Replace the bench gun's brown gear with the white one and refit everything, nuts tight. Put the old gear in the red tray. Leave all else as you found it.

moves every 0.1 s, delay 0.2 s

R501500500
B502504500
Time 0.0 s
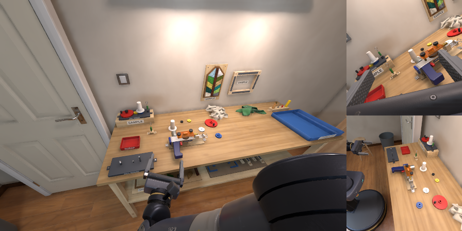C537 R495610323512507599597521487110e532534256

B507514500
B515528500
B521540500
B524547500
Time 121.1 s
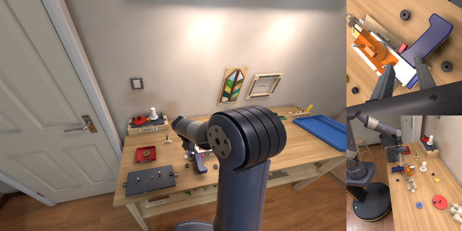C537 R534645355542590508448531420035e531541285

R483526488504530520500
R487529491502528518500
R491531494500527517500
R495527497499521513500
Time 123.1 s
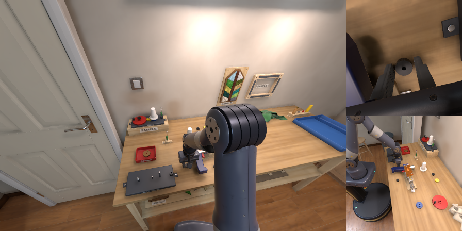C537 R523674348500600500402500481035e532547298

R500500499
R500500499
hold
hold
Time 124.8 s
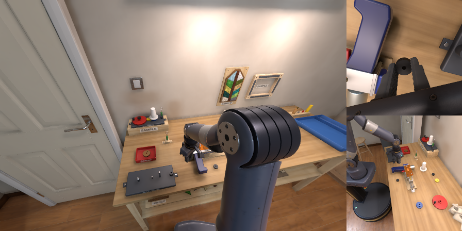C537 R524656349500600500434500424024e535541287

R514484513500447500500
R516489515501447500500
R519493518501448500500
R526497524501448500500
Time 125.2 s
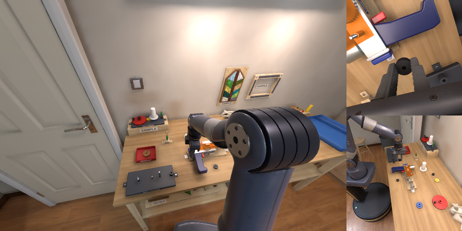C537 R530646355500600499518499402024e538541285

R531500529501450499500
R526502525501453499500
R517502516501458500500
R509503507501470500500
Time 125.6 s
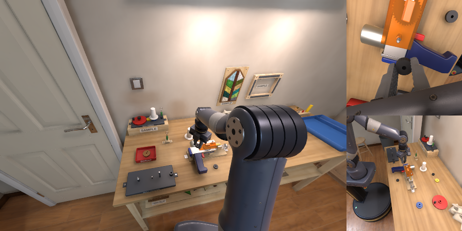C537 R541645366500600500581500442024e542544294

R503505501500484500500
R501503500500494500500
hold
hold
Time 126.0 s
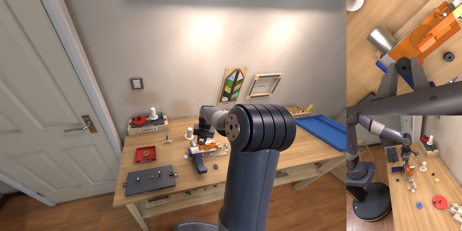C537 R544647368500600499597500476024e542546296

hold
R500500498
R500501498
R500502499
R500503499
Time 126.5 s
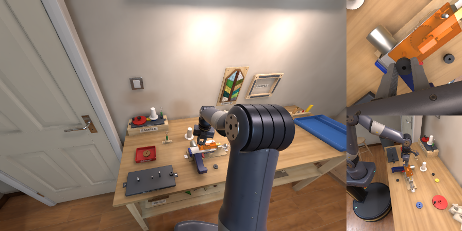C537 R544647368500600500597500477024e542545296

R500504499
R501504499
R501504499
R500504499
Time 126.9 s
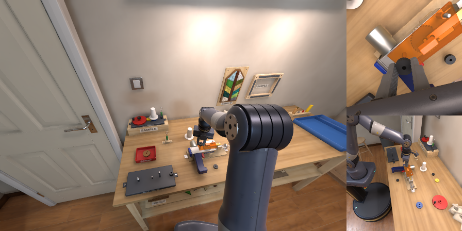C537 R544649368500600500597500477024e542546297

hold
R500501499
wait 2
R500501499500525500500
R500502499500550500500
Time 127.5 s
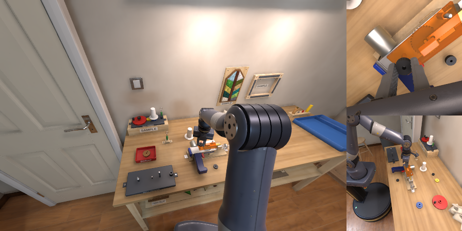C537 R544650369500600500597500477024e542546297

R500502499500558500500
R500502499500559500500
R500502499499560501500
R500502499499561501500
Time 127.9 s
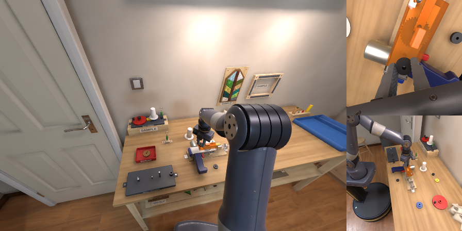C537 R544650369500600500560500420024e542546297

R500502499500560500500
R501502498499559500500
R501502498499559501500
R500502498500560501500
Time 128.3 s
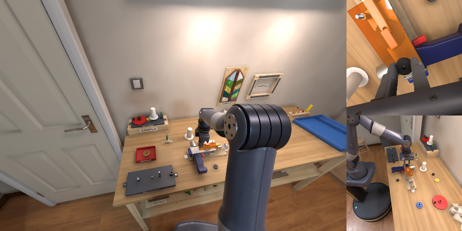C537 R544650369500600500474500403024e542546297

R500502498499560501500
R500502498499560501500
R500502498500560501500
R500502498500560501500
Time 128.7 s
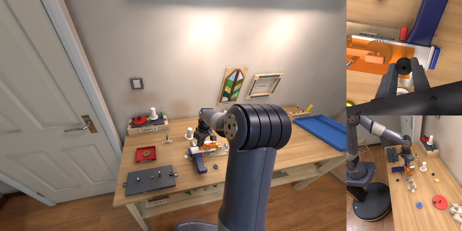C537 R544650369501600500413501450024e542546297

R500502498499560501500
R500502498500560501500
R500502498500559501500
R500502498500559502500
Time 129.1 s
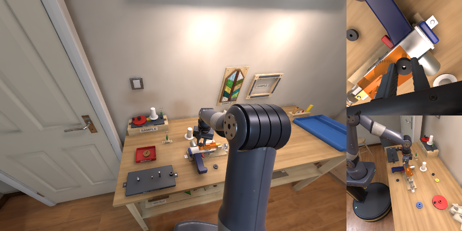C537 R544650369501600500407501538024e542546297

R500502498500559501500
R499502498500560501500
R499502498500560501500
R499502498500560501500
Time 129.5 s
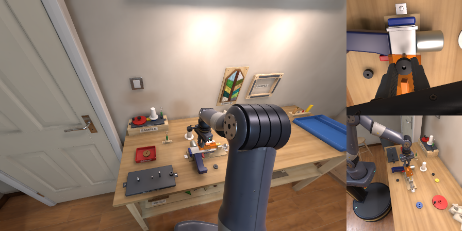C537 R544650369501600500482500598024e542546297

R499502499500560501500
R499502499500559501500
R500502499500559501500
R500502499500556501500
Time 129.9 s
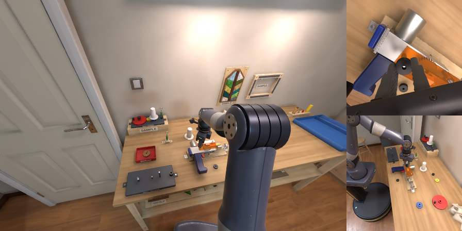C537 R544650369501600500566500575024e542546297

R500502499500535501500
R500502499500513501500
hold
hold
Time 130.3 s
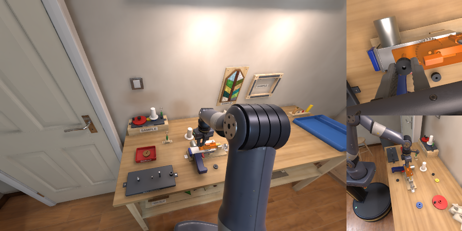C537 R544650369501600499598499521024e542546298

R500500499500500500500
hold
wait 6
R500500499500496500510
R500501499501475501507
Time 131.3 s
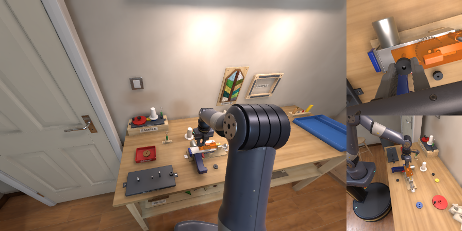C537 R544650368501600499598499520024e542546297

R500501499501453501500
R501500499500443500500
R501500499500442500500
R500500500501442500500
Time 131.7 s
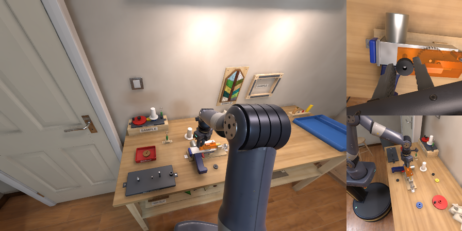C537 R544650368500600500570500572031e542546297

R500500499501441500500
R500499499500440500500
R501499499500441500500
R501500499500441500500
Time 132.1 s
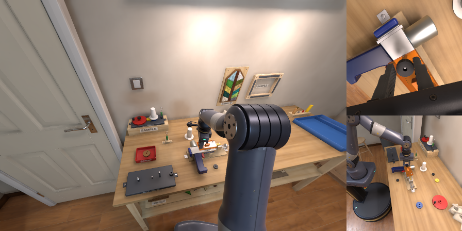C537 R544650368500600500487500599031e542546297

R501500499501441500500
R500499500501441500500
R500499500500441500500
R500500499500441500500
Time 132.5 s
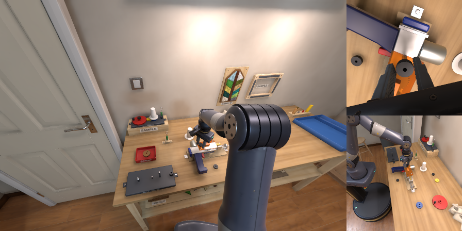C537 R544650368500600500415500552031e542546297

R501500499501441500500
R501499499501441500500
R500499499500441499500
R500500499500440499500
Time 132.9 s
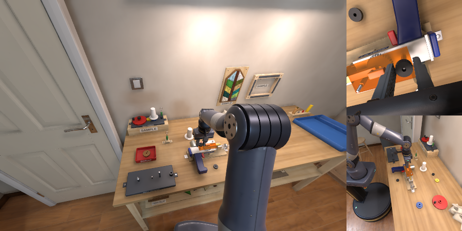C537 R544650368499600500406500466031e543546297

R501500499501441500500
R501500499501441500500
R500499499500441500500
R500499500500442500500
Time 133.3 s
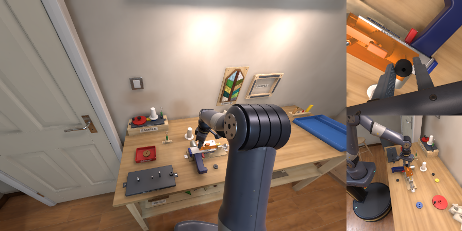C537 R544651368500600500469500405031e542546297

R501500500501441500500
R501500499501441500500
R500499499500441499500
R500499499500442499500
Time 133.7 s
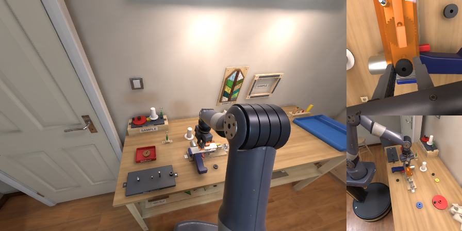C537 R544651368500600500556500417031e542546297

R500500499500446500469
R501500499501466501500
R500499500501488501500
R500499500500498500500
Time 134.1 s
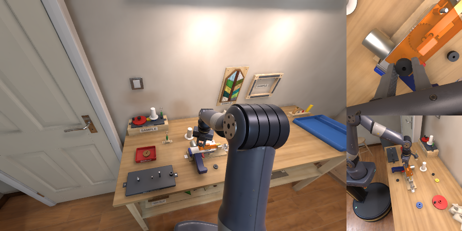C537 R544651368500600500597500476026e542546297

hold
hold
R500500500500526500500
R500500500500551500500
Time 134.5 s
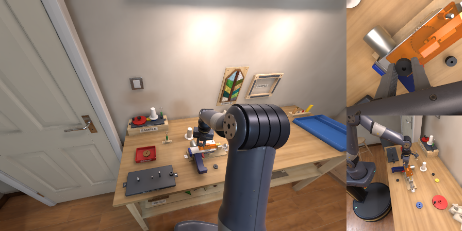C537 R544651368500600500597500478025e542546298

R500500499500559500500
R501500499500559500500
R501500499499559500500
R501500499499559501500
